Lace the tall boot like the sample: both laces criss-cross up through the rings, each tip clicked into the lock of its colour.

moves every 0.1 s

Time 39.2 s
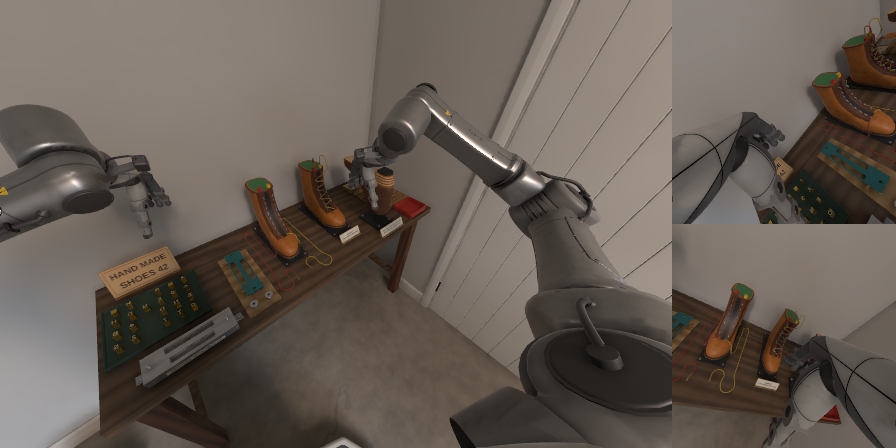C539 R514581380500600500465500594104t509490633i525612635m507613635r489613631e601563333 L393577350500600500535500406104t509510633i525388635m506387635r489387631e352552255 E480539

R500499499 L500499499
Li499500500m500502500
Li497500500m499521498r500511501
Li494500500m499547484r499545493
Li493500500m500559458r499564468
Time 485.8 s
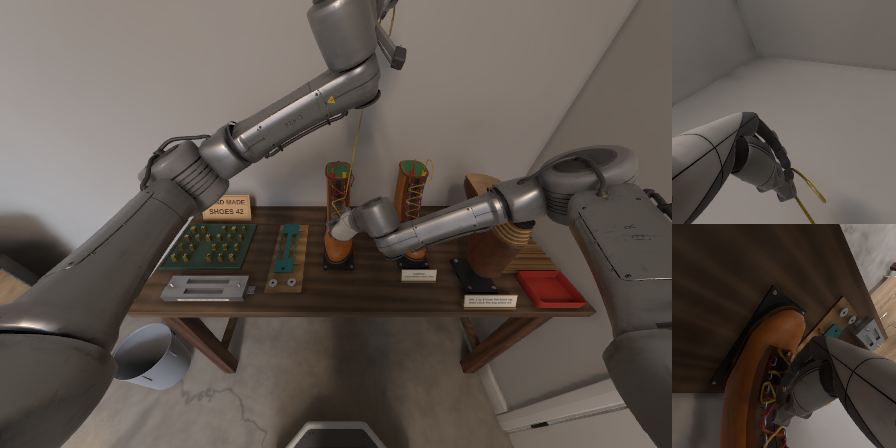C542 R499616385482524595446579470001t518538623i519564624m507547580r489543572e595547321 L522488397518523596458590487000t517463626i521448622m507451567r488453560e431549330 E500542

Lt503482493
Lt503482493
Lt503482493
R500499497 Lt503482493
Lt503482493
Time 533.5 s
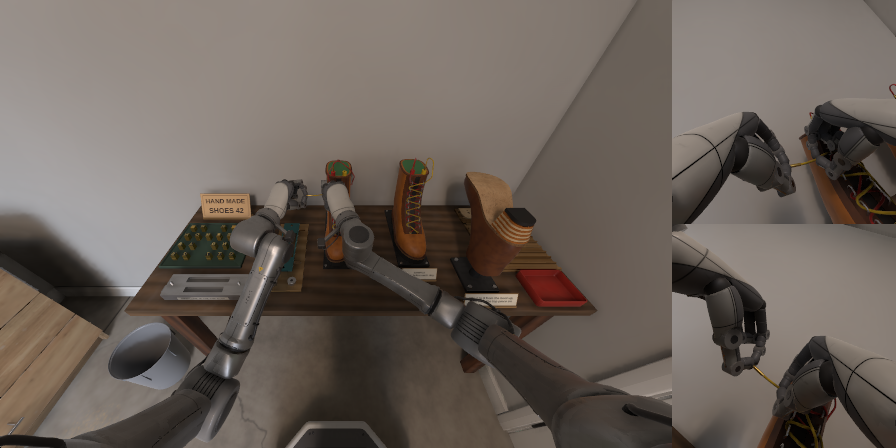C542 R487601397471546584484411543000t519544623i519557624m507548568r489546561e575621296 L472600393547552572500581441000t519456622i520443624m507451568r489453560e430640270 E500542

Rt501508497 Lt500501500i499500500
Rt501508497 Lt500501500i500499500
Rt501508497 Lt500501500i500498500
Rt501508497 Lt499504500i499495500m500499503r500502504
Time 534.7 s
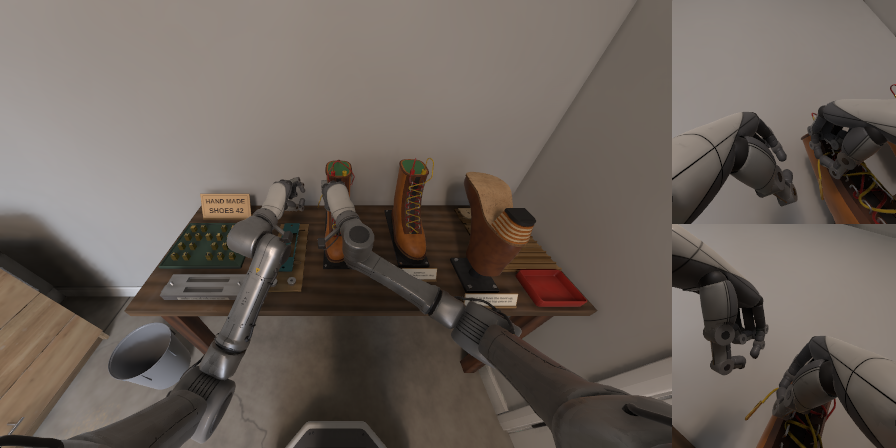C542 R487602397471546584484411543000t519544623i519557624m507549568r489547560e575621296 L470600392546552572500581441005t517465622i518433624m506453579r489456571e427640269 E500542

R499496493492504489500t501508497 L490496489504503509500
R498495493489501483500t501508497e511472524 L496497488507505516500
R498495493486496479500t501508497e518459532 L503499488510506522500
R499495494484492478500t501508497e520449535 L508500488512507526500
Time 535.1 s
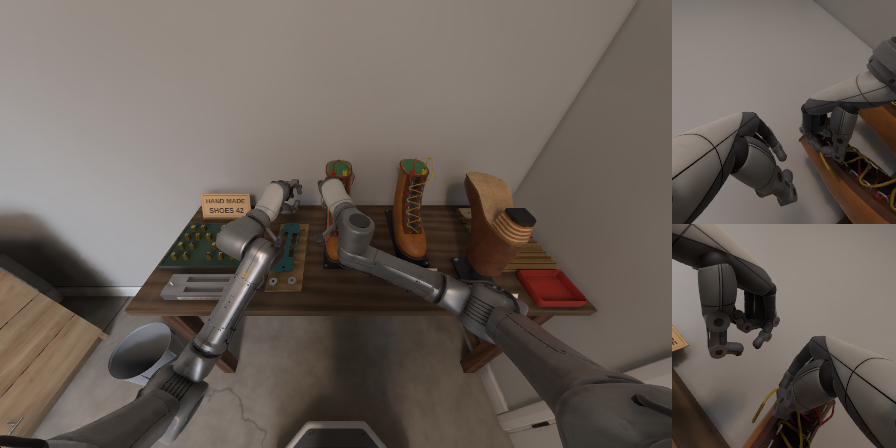C542 R487601395483560578469421554000t519544623i519557624m507549568r489547560e580611305 L467598388540554574483584448005t517465622i518433624m507453580r489456571e412637269 E500542

R500495495483490478500t501508497e519442534 L510501487512508528500
R500494497483488479500t501508497e517438531 L510500487512509528500
R500494498483485481500t501508497e514435527 L510500487512509528500
R501495498484483482500t501508497 L511502489512508528500
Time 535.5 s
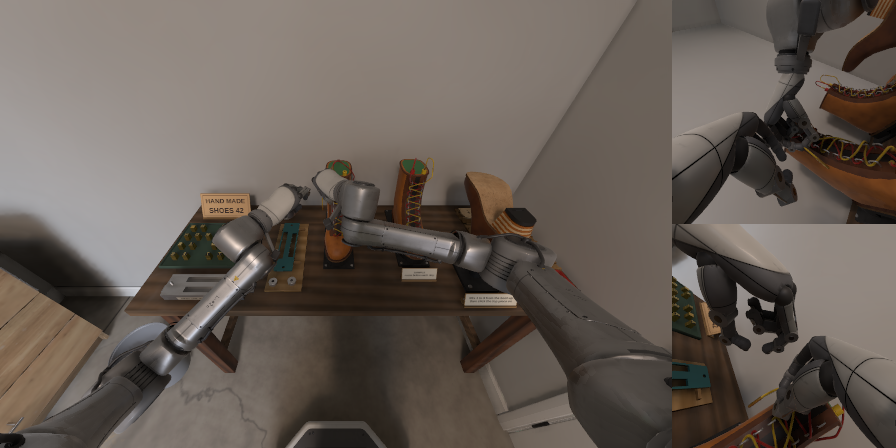C542 R487600393496582557435454560000t519544623i519557624m507549568r489547560e587586317 L471599382525553581440574469005t517465622i518433624m507453580r489456571e395628273 E500542

R502495499485481483500t501508497 L514501491513508528500
R502496500485478485500t501508497 L517501495512509528500
R503496501485476488500t501508497 L519502499511509527500
R503496501487475491500t501508497 L521502502512508527500
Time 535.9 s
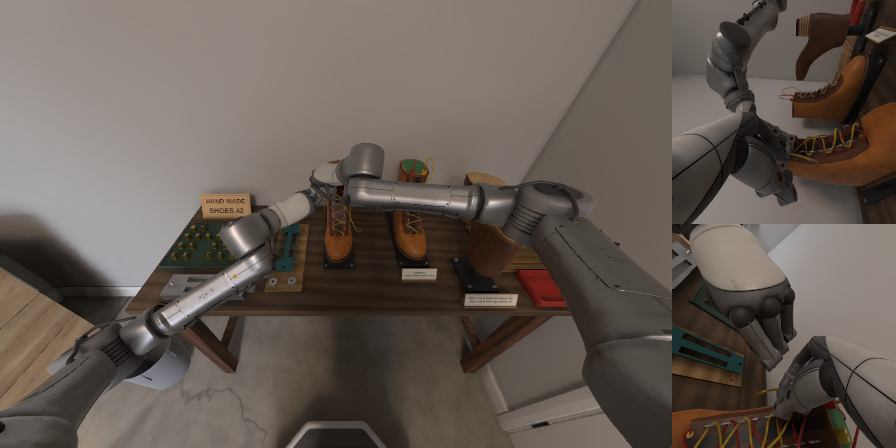C542 R488600392501592539411484542000t519545623i519557624m507549568r489547560e589559324 L477600381514546588412547489005t517465622i518433624m507453580r489456571e385615282 E500542

R503495500488475494500t501508497 L522502502512508527500
R503495500488476497500t501508497e487475506 L521502501511508526500
R502495499489479499500t501508497e482491506 L518501501510507524500e498478519
R500498497491484497500t501508497 L514501501507505518500e502475523
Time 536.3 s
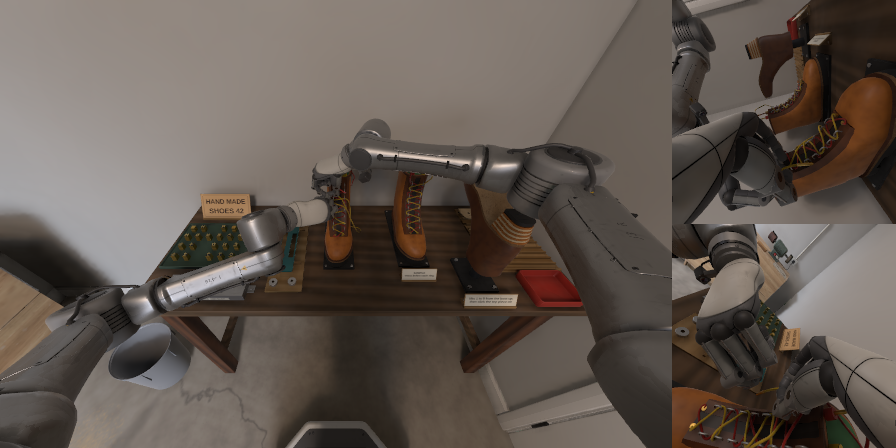C542 R489599392497597525401493514000t519545623i519557624m507549568r489547560e585547326 L485601382508535593401515503005t517465622i518433624m507453580r489456571e384603294 E500542

R499498497494490495500t501508497 L510500500504503511500
R499499498497496496500t501508497
Rt501508497 L501499499500501501500
R501499498t501508497 L501499498
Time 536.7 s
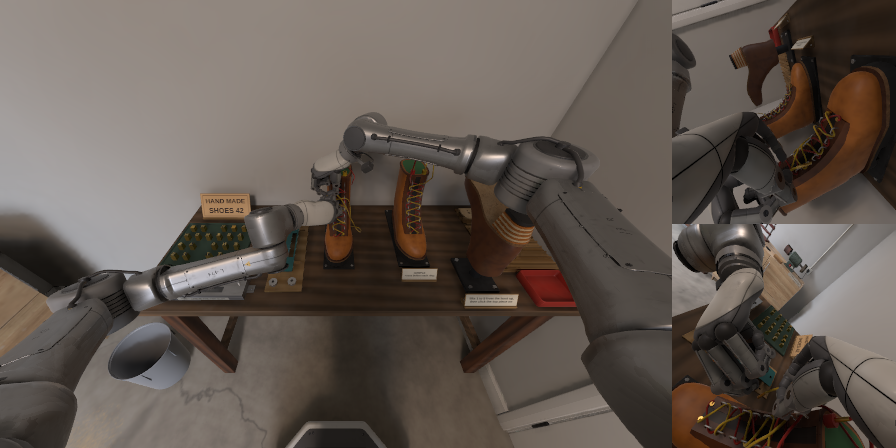C542 R489598391499598518400499502000t519545623i519557624m507549568r489547560e581546327 L488601382507531595400500507005t517465622i518433624m507453580r489456571e384597298 E500542

Rt501508497
Rt501508497
Rt501508497
Rt501508497
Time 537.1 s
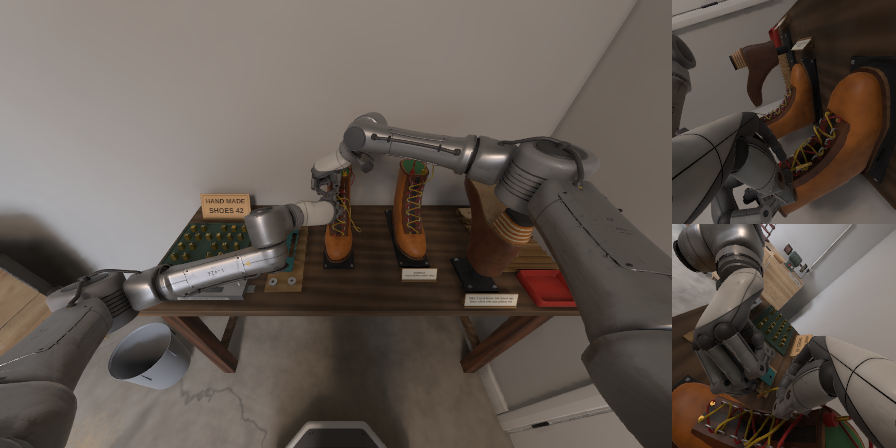C542 R489598391500598518400499502000t519545623i519557624m507549568r489547560e581546327 L488601382507531595400500508005t517465622i518433624m507453580r489456571e384597298 E500542

Rt501508497
Rt501508497
Rt501508497 L501500501502500500500
Rt501508497 L503503506506500500500
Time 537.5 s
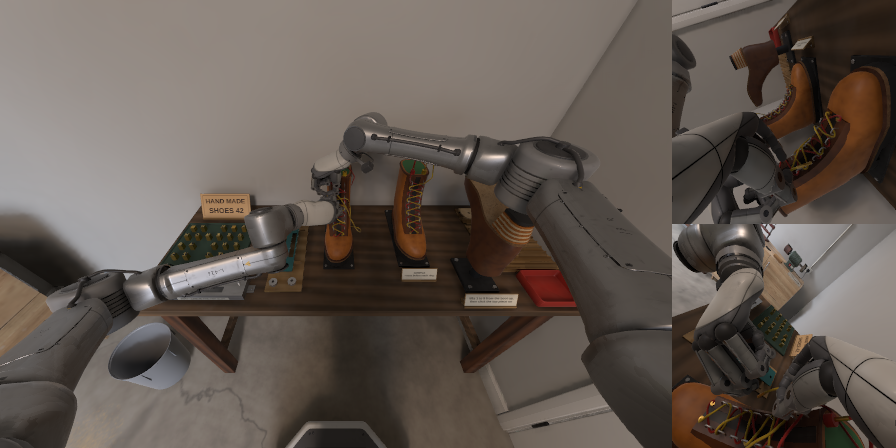C542 R489598391500598518400499502000t519545623i519557624m507549568r489547560e581546327 L488601382507531595400500508005t517465622i518433624m507453580r489456571e384598298 E500542

Rt501508497 L504505510508500500500
Rt501508497 L504505511507501500500
Rt501508497 L503504511505501500500
Rt501508497 L502502508
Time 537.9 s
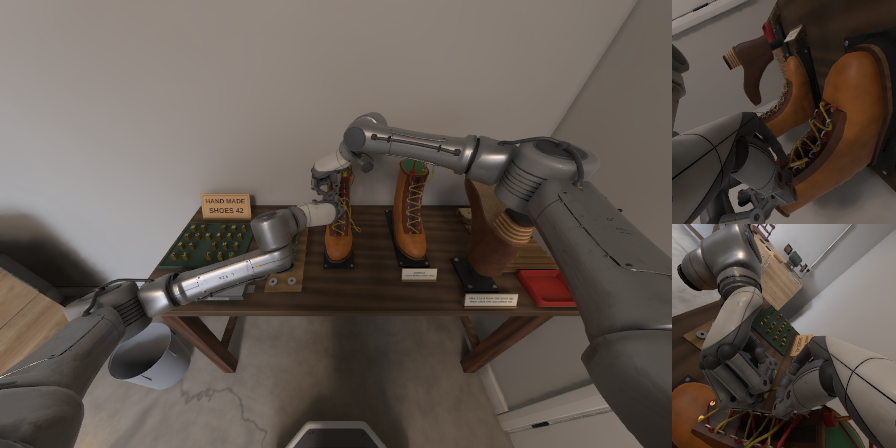C542 R489598391500598518400499502000t519545623i519557624m507549568r489547560e581546327 L489603388508521597400499508005t517465622i518433624m507453580r489456571e388604297 E500542

Rt501508497 L501501504
Rt501508497
Rt501508497 L500499500
Rt501508497 Lt500499500i500502499
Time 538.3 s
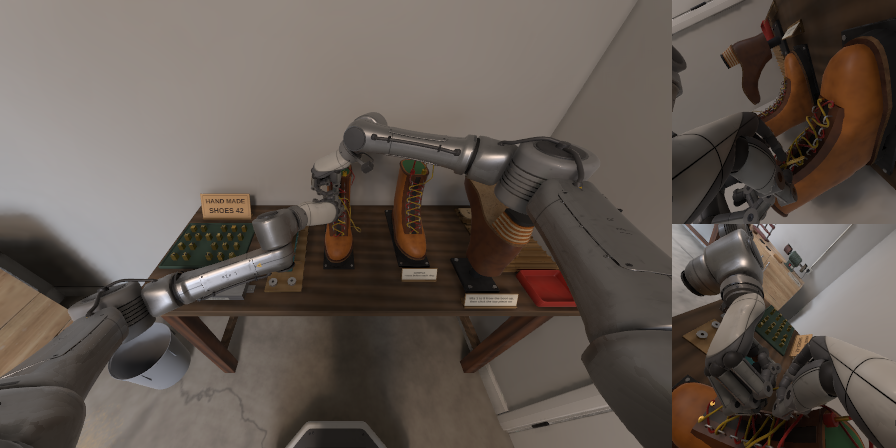C542 R489598391500598518400499502000t519545623i519557624m507549568r489547560e581546327 L489604389508520598400499508005t517465622i518433624m507453580r489456571e389604297 E500542

Rt501508497 Lt501495500i501506499
Rt501508497
Rt501508497 Lt501495500
Rt501508497 Lt501495500i500505500
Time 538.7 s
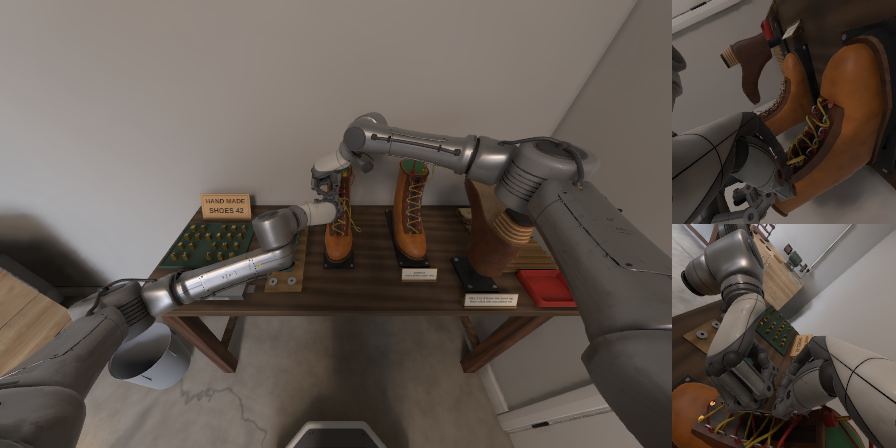C542 R489598391500598518400499502000t519545623i519557624m507549568r489547560e581546327 L489604389508520598400499508000t518460622i519439623m507453580r489456571e389604297 E500542

Rt501508497 Lt501495500
Rt501508497 Lt501495500i500505500
Rt501508497 Lt501495500i501505500
Rt501508497 Lt501494500i501506499
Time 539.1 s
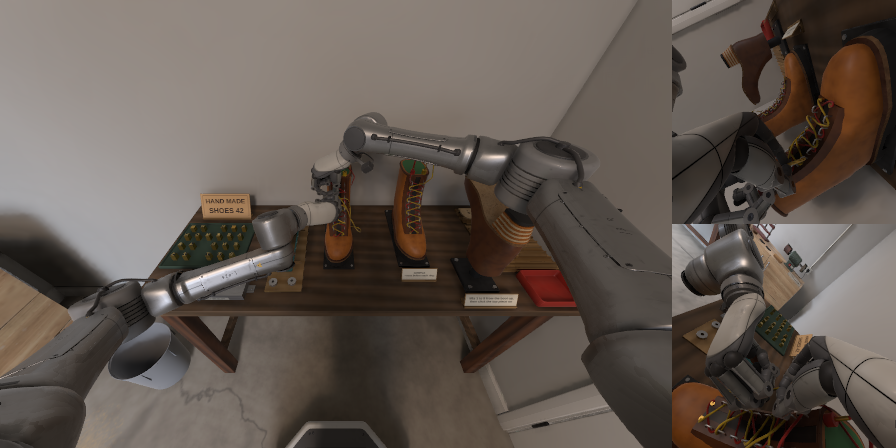C542 R489598391500598518400499502000t519545623i519557624m507549568r489547560e581546327 L489604389508520598400499508000t518457623i519441625m507453580r489456571e389604297 E500542

Rt501508497 Lt500497499i500502499
Rt501508497 Lt501493497i501506497m500500499r500500499
Rt501508497 Lm500500497r500500497
Rt501508497
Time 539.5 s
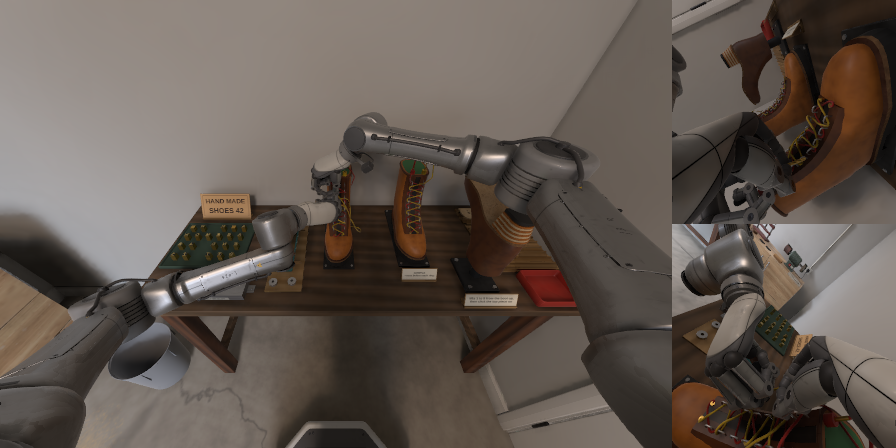C542 R489598391500598518400499502000t519545623i519557624m507549568r489547560e581546327 L489604389508520598400499508000t518457624i520442625m507453578r489456570e389604297 E500542

Rt501508497 Lm500500496r500500497
Rt501508497 Lm500500497r500500497
Rt501508497 Lm500500497
Rt501508497 Lr500499498
Rt501508497
Rt500504497i501496497m500500502r500499502 Li501506497m500500499
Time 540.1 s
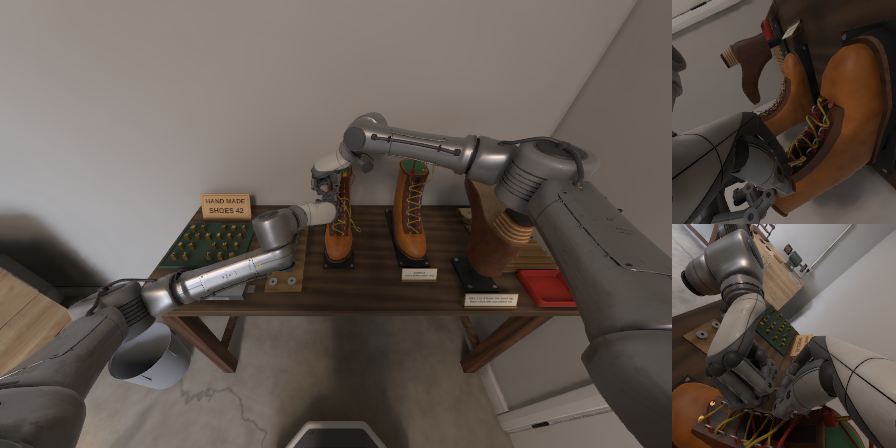C542 R489598391500598518400499502000t519545623i519557624m507549568r489547560e581546327 L489604389508520598400499508000t518457624i520442625m507453574r489455566e389604297 E500542

Rt500497499i500503499m500498508r500499505 Lr500500499
Rt499492499i499508499m500499506r500496508
Rt499491500i499509500m499499509r500499507 Lt501493497i501507497m500500499
Rt499492500r500499506
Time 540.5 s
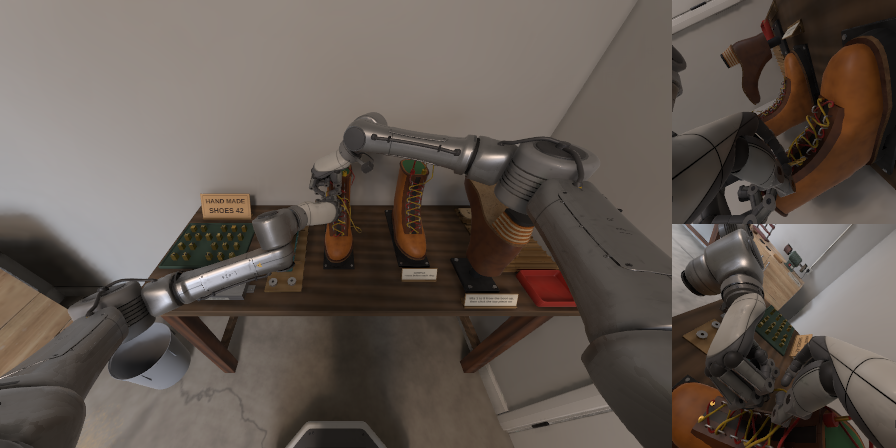C542 R489598391500598518400499502003t517537622i519565623m507547576r489544568e581546327 L489604389508520598400499508000t518456623i520442625m507453573r489455565e389604297 E500542

Rt500497500m500500505r500500504
Ri499500500 Lm500499499r500500499
Ri500499500 Lt501492497
R502495498m500500501 Lt501492497r500499499
R504491497 Lt501492497m500500499
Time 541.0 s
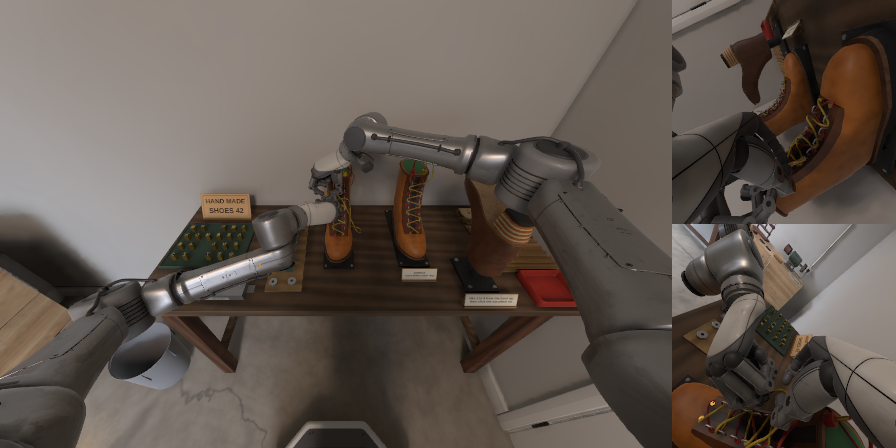C542 R489598391500598518400499502006t517535622i518567624m507547580r489544572e581545327 L489604389508520598400499508000t518456623i520442625m507452572r489455564e389604297 E500542

R508487496502505499500 Lt501492497
R513487495503512499500 Lt501492497m500500499r500500499
R518491494503521500500 L501498498t501492497i501507496m500500499
R520499493503528503500 Lt501492497
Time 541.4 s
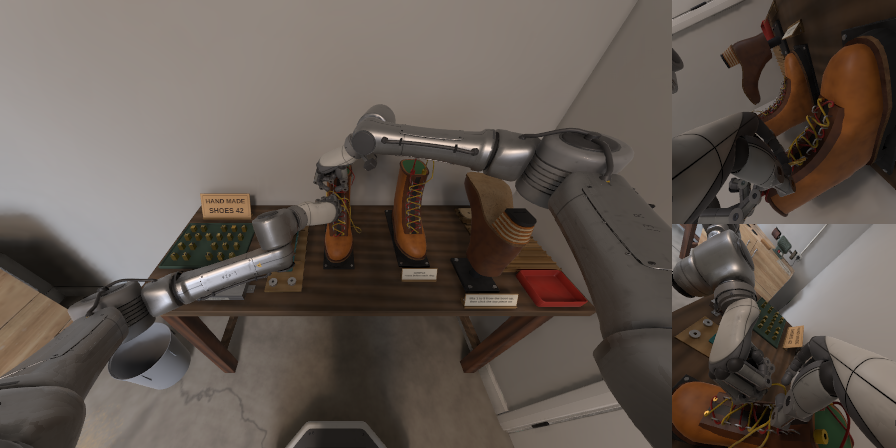C542 R494593390504598521402500520005t517535622i518566624m507547580r489544572e588541324 L489604389508520598400500508000t518456623i520442625m507452571r489455563e389604297 E500542

R520503493502531506500 L501498499m500500499
R519505493501532509500
R517506493500532512500 L500498500t501492497i501508496m500500499r500499499
R516507493501532514500
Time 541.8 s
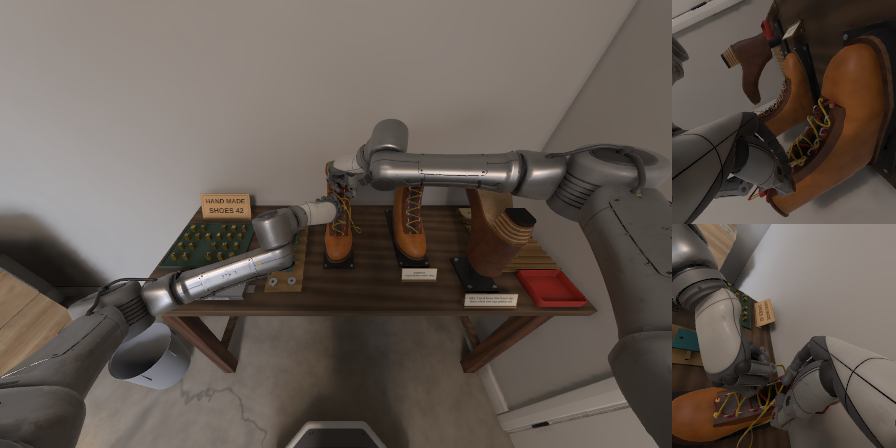C542 R502595388502598521422488562005t517535622i518566624m507547580r489544572e599546319 L489603390508520598400499508000t518456623i520442625m507452570r489455563e388604297 E500542

R515507493501532517500 L500498499t501491497
R514507492502533519500e514544488 Lm500500499
R512508492502533521500 L500498499
R509508494503532522500 L500498499r500500499
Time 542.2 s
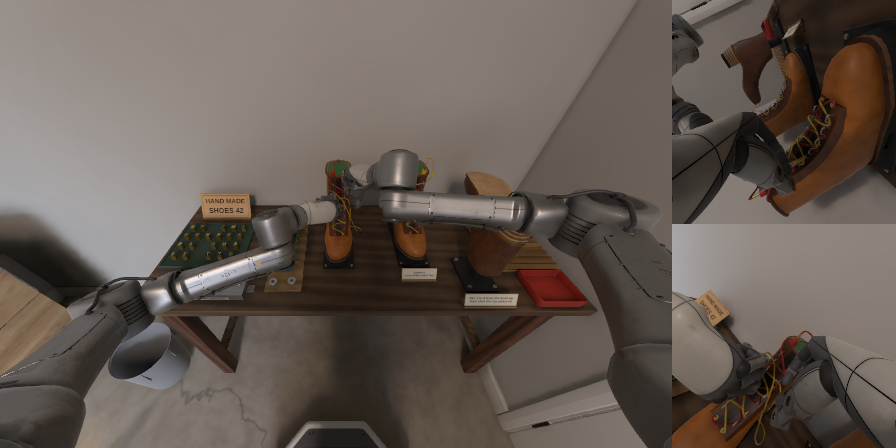C542 R507598385485595526465471589005t517535622i518566624m507547580r489544572e606564314 L489603390508521598400499508000t518456624i519442625m507452569r489454562e388603298 E500542

R506509496504530523500
R504509498504529523500e488552490
R502510500504528524500e483550490
R500510501505526525500e479551488
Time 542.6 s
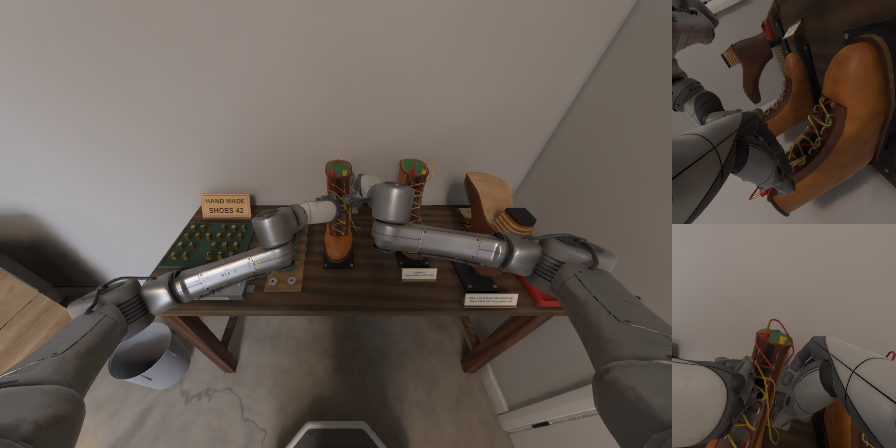C542 R509601385467585541517462591005t517535622i518566624m507547580r489544572e602586310 L489602390508521598400499508000t518456624i519442625m507452569r489454561e388603298 E500542

R499511501506522526500e478550484
R498513501507519525500e478548482
R497514501508516525500e478546479
R495514502509514526500e477544477
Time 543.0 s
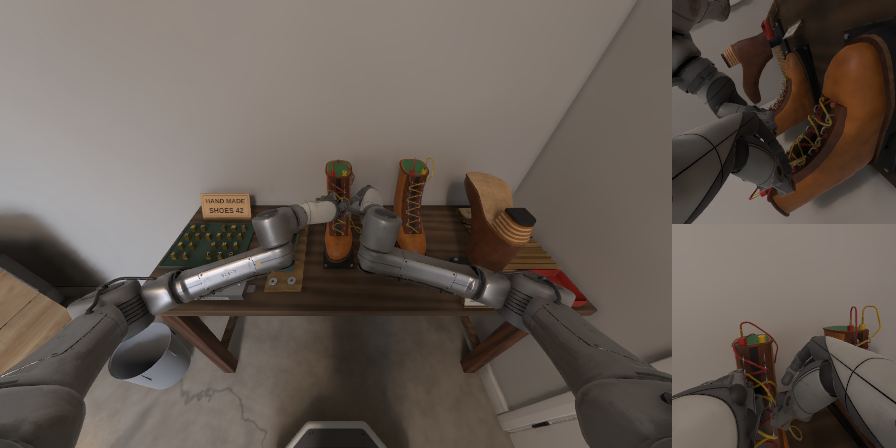C542 R508604386454568558551467579005t517535622i518566624m507547580r489544572e594606302 L489603390508520598400499508000t518456624i519442625m507452569r489454561e388603298 E500542

R494515502512512526500e477541475
R494516502514510525500
R494515501513510523500
R495513501510512520500
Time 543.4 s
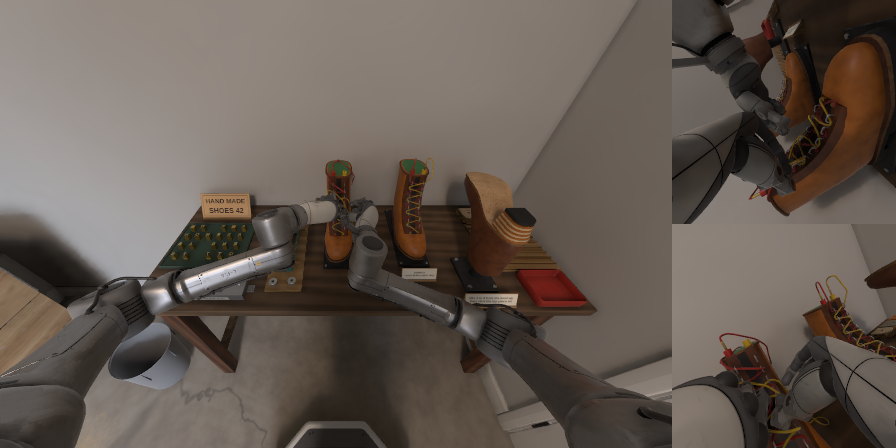C542 R505609388445533577575480562005t517535622i518566624m507547580r489544572e584622291 L489603390508520598400499508000t518456624i519442625m507452569r489454561e388603298 E500542

R498510501505511515500e464527480
R500506501501509510500e470519486
R501503500500506506500
hold
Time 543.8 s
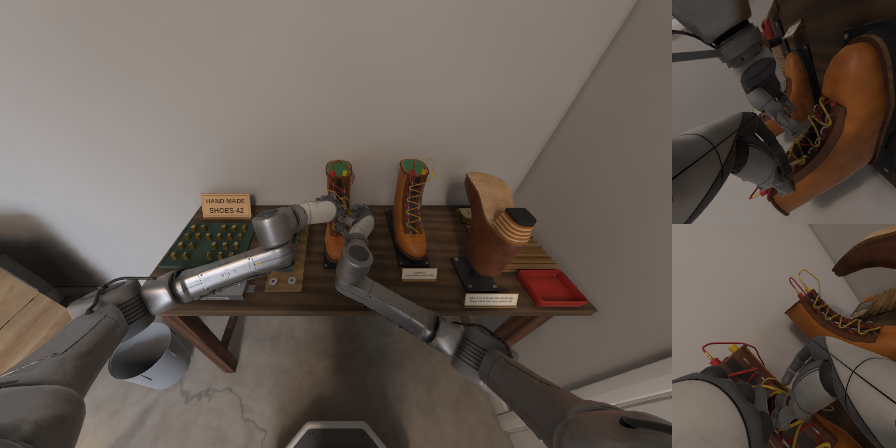C542 R504611389451521585585491551005t517535622i518566624m507547580r489544572e573630285 L490603390508520598400500508000t518456624i519442625m507452569r489454561e389603298 E500542

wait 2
Rt500501500i500498500
hold
Rt500504499i500496498m500500498r500500498
Rt500502500i500498500m499500500r500499500
Rt500502499i500497499
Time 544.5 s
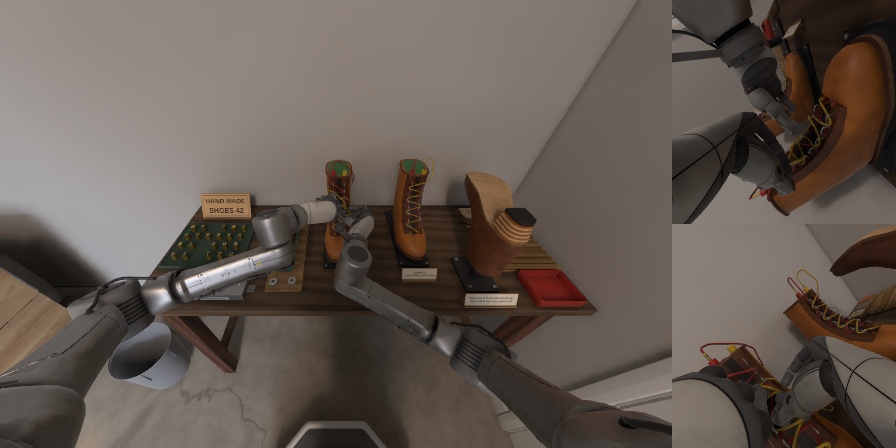C542 R504611389452521585586491551001t518538622i519563623m507547579r489543571e573630285 L489603390508520598400499508000t518456624i519442625m507452569r489454561e388603298 E500542

R500499504t500500501i500501501m500500501r500500501
R500500509i500500501
R500501511
R499502512e492499503
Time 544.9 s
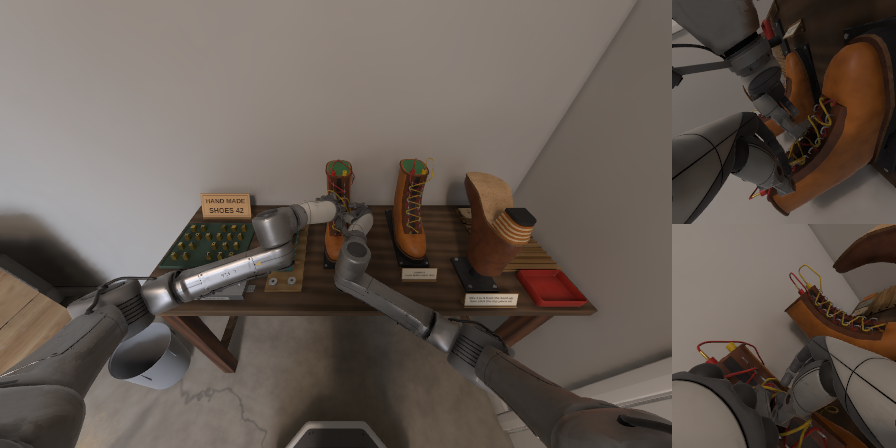C542 R504612392452521585586491551002t517538623i519564624m507547580r489543571e572629287 L489603390508520598400499508000t518456624i519442625m507452569r489454561e388603298 E500542

R498501509e489502500
R498501505i500500499e490503499
R499500502e494502499
R501499501500500499500e497500500
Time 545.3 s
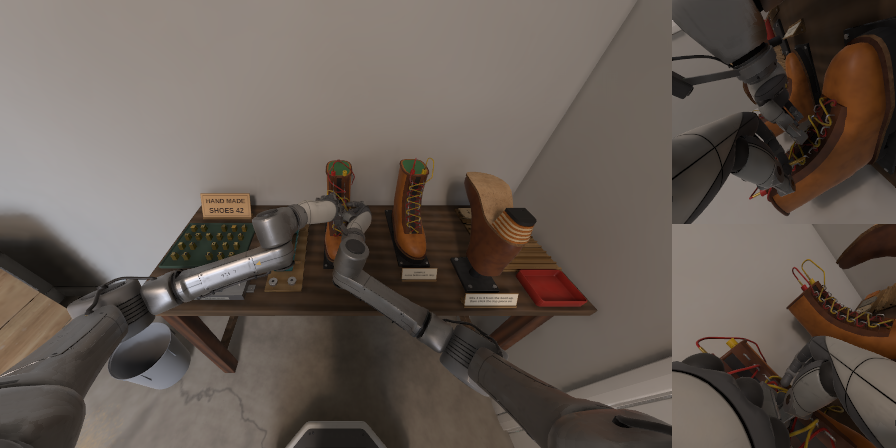C542 R503613396452521585586491551002t517537623i519564624m507547580r489544571e568630286 L489602390508520598400500508000t518456624i519442625m507452569r489454561e389603298 E500542

hold
R501499500500500500500i500499500
Ri500495500
hold
Ri500495500
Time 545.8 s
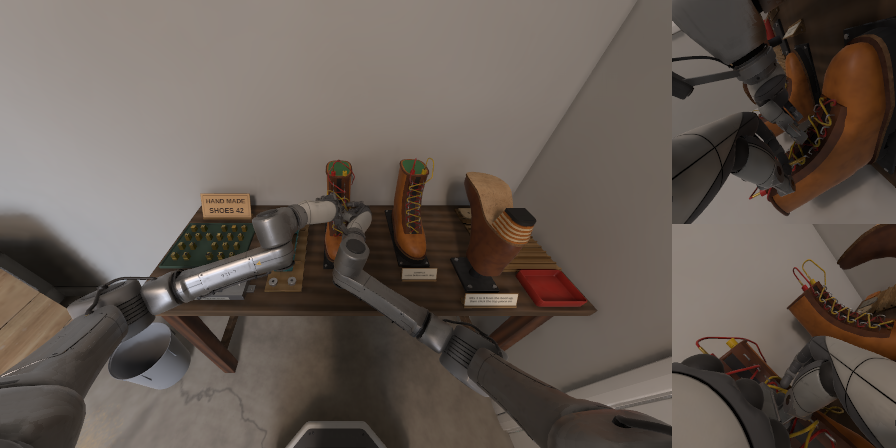C542 R504613396452522585586491551001t517536623i519561624m507547580r489544571e568630286 L489603390508520598400500508000t518456624i519442625m507452569r489454561e389603298 E500542

Ri500495500
Ri500495500
Ri501495499
Ri501495498
Rt501504499i501497498
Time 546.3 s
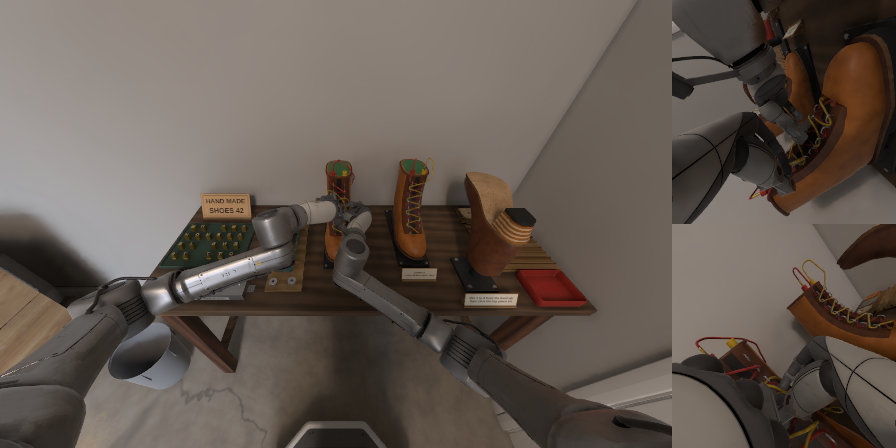C542 R504613396452521585586491551000t517536623i520555624m507547580r489544571e568630286 L489603390508520598400499508000t518456624i519442625m507452569r489454561e389603298 E500542

Rt501507498i501495497m500500497r500500497
Rt501508498i501494497
Rt501506498i501496498m500500496r500500497
Rm500500497r500500497
Rt501507498i501495497m500500497r500500497
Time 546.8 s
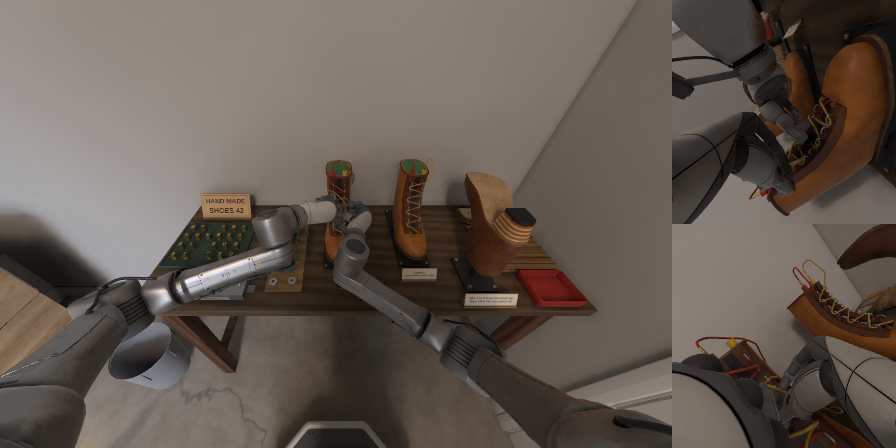C542 R504613396452522585586491551000t517537623i520555624m507547576r489544568e568630286 L489603390508520598400500508000t518456624i519442625m507452569r489454561e389603298 E500542

Rm500500497r500500497
Rm500500497r500500497
R500499497m500500497r500501497
R501498495m500500497r500501497
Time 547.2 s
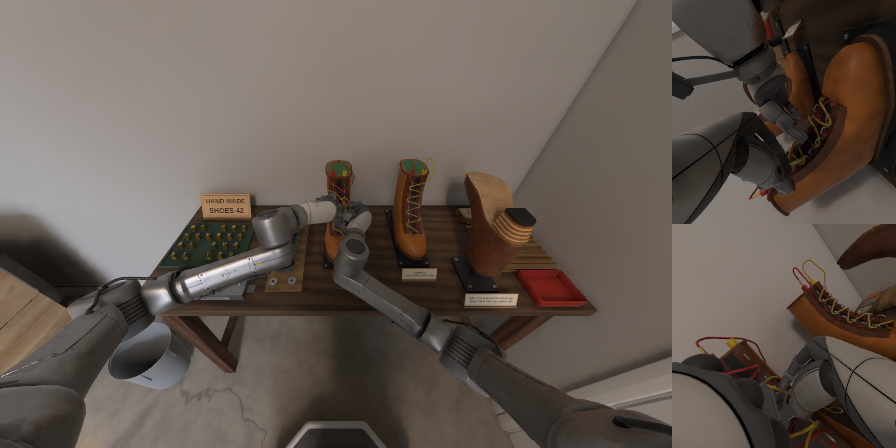C542 R504613395452522585586491551000t517537623i520555624m507547572r489544564e568630286 L489603390508520598400500508000t518456624i519442625m507452569r489454561e389603298 E500542

R501498493m500500497r500501497
R500497493m500501498r500501498
R500498495t500505498i500496498
Rt500504499i500497499m500501501r500501501
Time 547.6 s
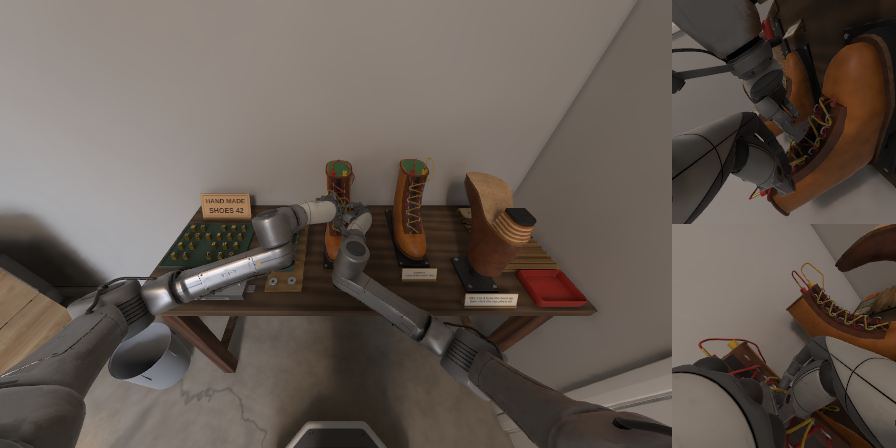C542 R503612393452522585586491551000t518538623i520556624m507548569r489545561e568631285 L489603390508520598400499508000t518456624i519442625m507452569r489454561e388603298 E500542

Rm500500503r500500503
hold
Rm500500503
Rr500499501
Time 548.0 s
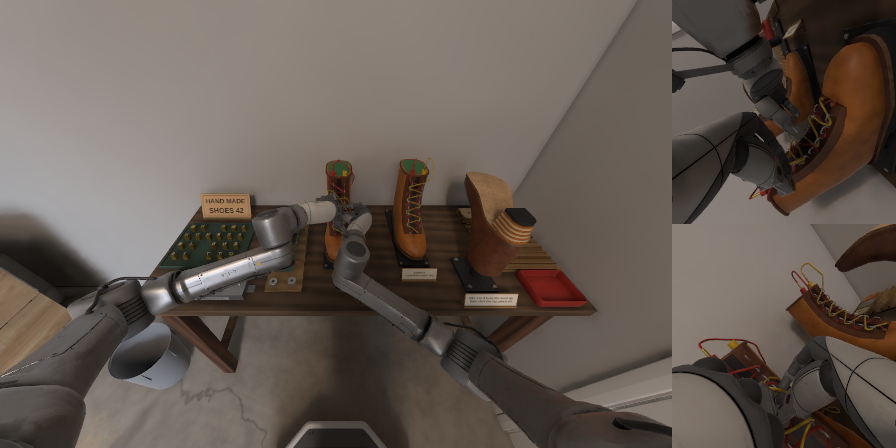C542 R504612393452522585586491551000t517537623i520556624m507548573r489545564e568631285 L489603390508520598400499508000t518456624i519442625m507452569r489454561e388603298 E500542

hold
hold
R502497499501497494500r500500501
R503494499502494487500
R505492500503490481500e530485512
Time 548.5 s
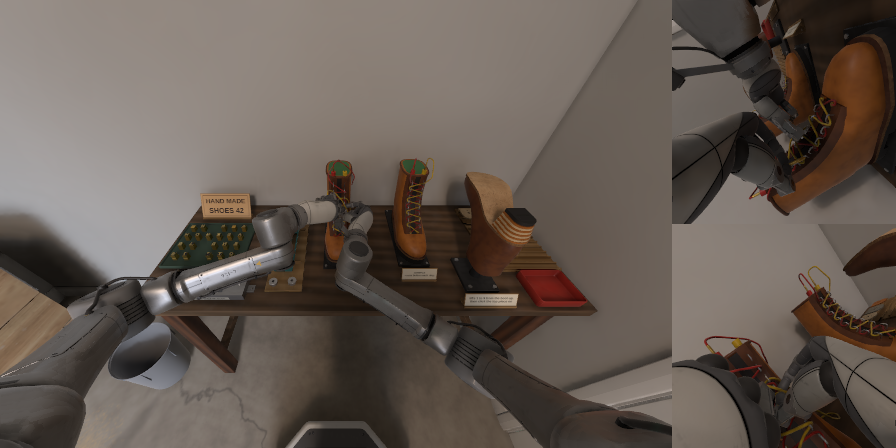C542 R504612393451524584583485553000t517537623i520556624m507548573r489544565e572630286 L490603390508520598400500508000t518456624i519442625m507452569r489454561e389603298 E500542

R506491500503487476500i501496498e538479515
R506490500504486473500t501505498i501496498e540475515
R505490500504486473500t501505498i501496498r500500499e538471515
R505489502504486473500i501495497m500500499r500501498e536467517
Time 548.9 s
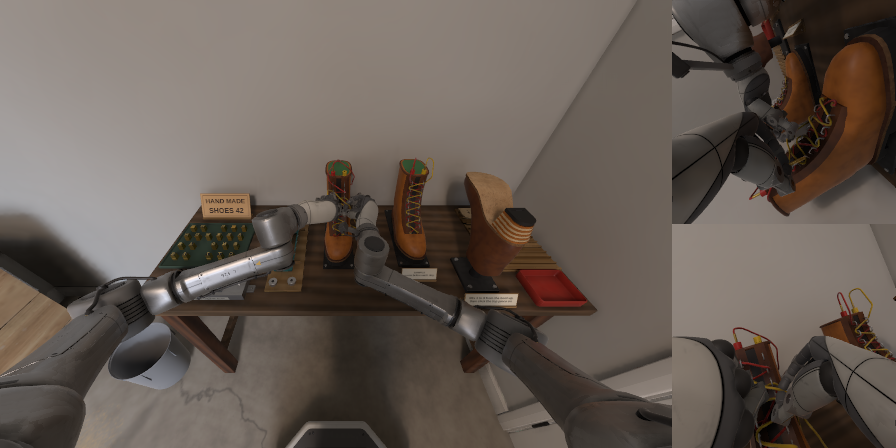C542 R506609394448540575558452566000t518539622i520555623m507548573r489545565e588620292 L489603390508520598400499508000t518456624i519442625m507452569r489454561e388603298 E500542

R505489503503486473500t501506498m500500498e534464518
R505491504503487473500i501494497m500500497r500501497e531461518
R505491505504487473500m500500497e527459518
R505491506503488476500m500501497r500501498e522460516
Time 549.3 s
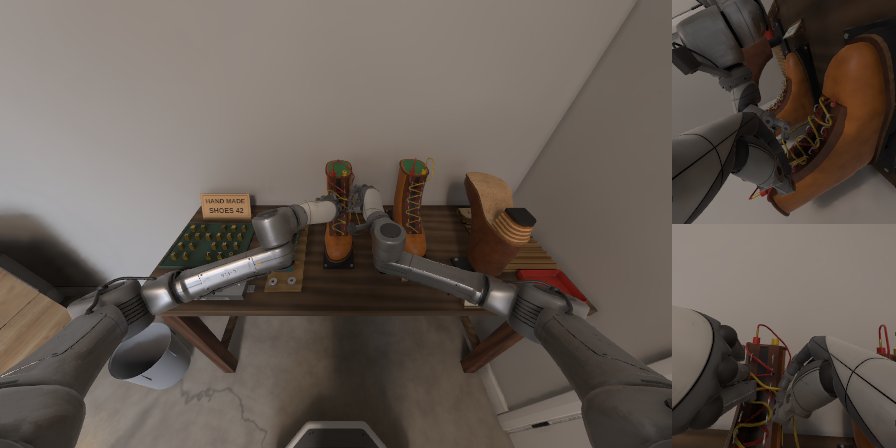C542 R507606395453555569526434570000t518539622i521554623m507548571r489546563e601604299 L489603390508520598400499508000t518456624i519442625m507452569r489454561e388603298 E500542

R504493507502489480500i500494497r500501498e517465513
R502496508501493488500e508478509
R501499508e500492506
R500500507500499499500i501495498
